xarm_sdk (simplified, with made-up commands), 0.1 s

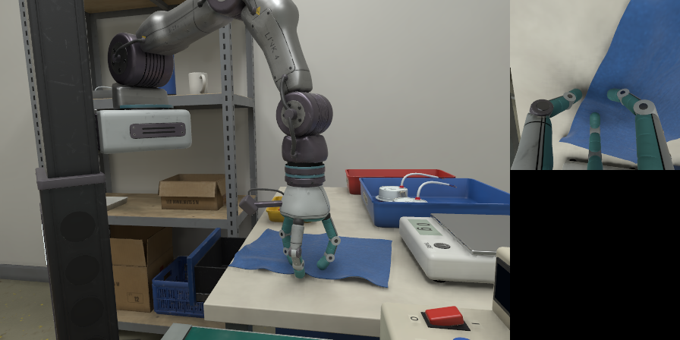R 184 -378 766, 0 1 -100, 85 53 0, 38, tips 0 -26 123, 22 13 124, -22 13 123. Camera -153 -757 987, 54 83 -14, 83 -55 -3
arm.set_servo_cartesian([183.6, -378.3, 765.7, 179.9, -0.4, 121.9])
arm.set_gripper_position(273)
arm.move_thumb(0.0, -26.3, 123.2)
arm.move_index(22.1, 12.8, 123.6)
arm.move_middle(-22.2, 12.8, 123.5)

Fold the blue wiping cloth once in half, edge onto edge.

arm.set_servo_cartesian([183.9, -378.2, 761.9, 179.9, -0.2, 121.9])
arm.set_gripper_position(274)
arm.move_thumb(0.0, -26.4, 123.2)
arm.move_index(22.3, 12.6, 123.5)
arm.move_middle(-22.0, 13.4, 123.4)
